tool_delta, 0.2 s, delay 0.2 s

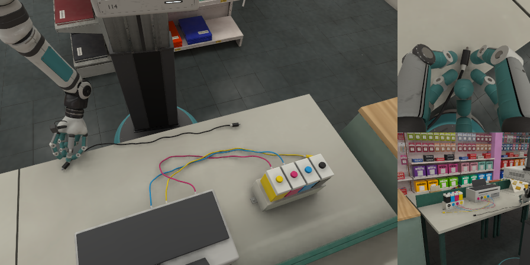R -452 865 428, -21 68 -71, -41 60 69, 29, tips 0 -28 146, 27 -9 146, 11 15 147, 12 -17 93, -17 -5 146. Camera 897, 3 85 53, 100 -4 0

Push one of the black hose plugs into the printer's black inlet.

R497503521500499499499t500500500i500500500m500500500r500500500l500500500
